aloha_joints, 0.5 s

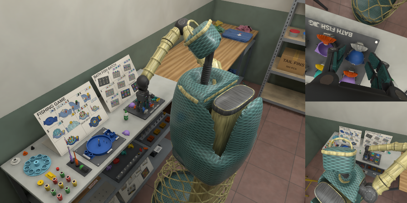R joints 117 18 55 128 -84 -54 86, 494 39 49, 0 0 -100, -24 97 0, 66. Torso joints 622. Camera -512 903 1137, 57 -55 -61, -67 -74 3
[2.034, 0.315, 0.955, 2.241, -1.469, -0.949, 1.509, 0.59, 0.622]

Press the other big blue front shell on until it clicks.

[2.058, 0.328, 0.975, 2.244, -1.430, -0.965, 1.477, 0.36, 0.622]
